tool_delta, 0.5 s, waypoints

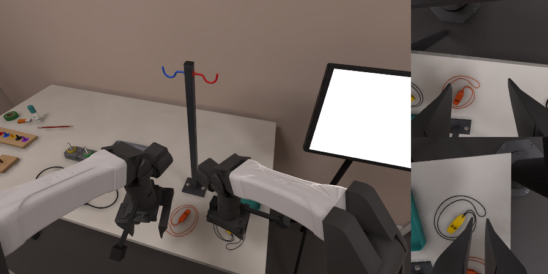R 103 607 261, 5 100 -3, -45 0 -89, 17. L -154 566 245, 0 100 3, -100 -1 7, 75. Head 5 42. Camera 713, 0 68 74, 100 0 0

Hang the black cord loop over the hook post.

R476507551501500445500
